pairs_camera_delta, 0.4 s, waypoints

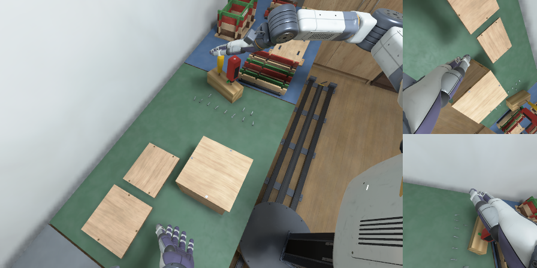R 102 -228 680, -18 63 75, -64 -66 40, 30, tips 55 104 74, 27 144 97, 4 153 102, -17 142 101, -40 123 85. L -36 197 469, 35 -68 65, 35 -54 -76, 31, tips 56 -103 74, 27 -145 95, 4 -154 102, -18 -145 97, -40 -123 85. Base. Camera 773, -3 -47 -88

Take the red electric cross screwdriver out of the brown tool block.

R: position x=+36 y=-105 z=+69 rotation rx=+12.4 ry=+8.5 rz=-9.8 grip=+1 thumb thumb_x=+0 thumb_y=+0 thumb_z=+0 index index_x=+0 index_y=+0 index_z=+0 middle middle_x=+0 middle_y=+0 middle_z=+0 ring ring_x=-1 ring_y=+3 ring_z=-4 little little_x=+0 little_y=+0 little_z=+0 | L: position x=+0 y=+0 z=+0 rotation rx=+0.1 ry=-0.1 rz=+0.0 grip=+1 thumb thumb_x=+0 thumb_y=+0 thumb_z=+0 index index_x=+0 index_y=+0 index_z=+1 middle middle_x=+0 middle_y=+1 middle_z=+1 ring ring_x=+0 ring_y=+0 ring_z=+0 little little_x=+0 little_y=-1 little_z=-1 | base forward=+0 left=+0 turn_left=+0.0
